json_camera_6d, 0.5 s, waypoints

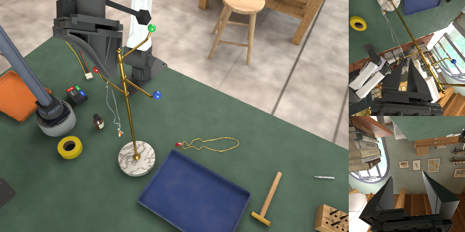R -253 323 433, 80 58 -17, 56 -61 56, 75. L -122 -84 506, -6 98 20, 67 19 -71, 15. Camera 678, 4 -56 -83
{"right": {"position": [-0.253, 0.323, 0.433], "rotation": [-0.224, 0.543, 0.810, 0.563, -0.606, 0.562], "gripper": 0.075}, "left": {"position": [-0.122, -0.084, 0.506], "rotation": [0.736, -0.091, 0.671, 0.675, 0.188, -0.714], "gripper": 0.015}}

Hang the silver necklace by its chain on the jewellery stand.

{"right": {"position": [-0.253, 0.323, 0.433], "rotation": [-0.224, 0.542, 0.810, 0.562, -0.607, 0.562], "gripper": 0.075}, "left": {"position": [-0.120, -0.087, 0.495], "rotation": [0.735, -0.087, 0.672, 0.675, 0.191, -0.713], "gripper": 0.015}}
